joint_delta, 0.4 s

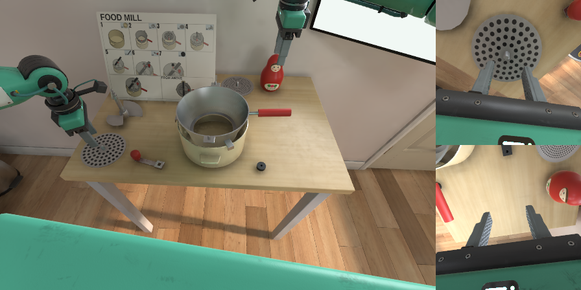R joints 109 17 -102 67 -71 91 -47, 703 -80 1036, 0 0 -100, 100 9 0, 55. L joints 113 83 -120 120 -91 83 -20, 447 445 872, 0 0 -100, -83 -56 0, 45. Torso joints 552. Base. Camera 129 13 1335, 60 9 -80, 15 -99 0

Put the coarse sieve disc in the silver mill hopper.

R500500500499500500500500 L476491493490486472500500 B500500500
